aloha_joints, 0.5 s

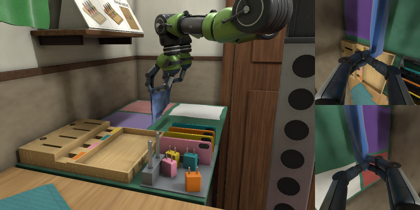R joints -29 -15 111 3 -104 20, 387 -73 184, 52 9 -85, 84 14 53, 0, tips 0 -4 141, 12 5 144, -12 5 144. L joints -26 -21 116 5 -101 36, 356 123 182, 52 9 -85, -84 -13 -53, 0, tips 0 2 141, 12 -2 147, -12 -8 143. Torso joints 840. Base. Camera -75 903 350, 45 -86 -25, -88 -47 -1
[-0.458, -0.370, 2.024, 0.082, -1.770, 0.631, 0.00, 0.000, 0.002, 0.141, 0.012, -0.002, 0.147, -0.012, -0.008, 0.143, -0.506, -0.259, 1.942, 0.050, -1.816, 0.354, 0.00, 0.000, -0.004, 0.141, 0.012, 0.005, 0.144, -0.012, 0.005, 0.144, 0.840, 0.000, 0.000, 0.000]

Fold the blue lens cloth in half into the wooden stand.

[-0.457, -0.369, 2.024, 0.082, -1.771, 0.629, 0.00, 0.000, -0.015, 0.131, 0.012, 0.020, 0.135, -0.012, 0.002, 0.139, -0.509, -0.256, 1.941, 0.050, -1.817, 0.357, 0.00, 0.000, 0.011, 0.132, 0.012, -0.008, 0.137, -0.012, -0.009, 0.137, 0.840, 0.001, 0.000, 0.024]
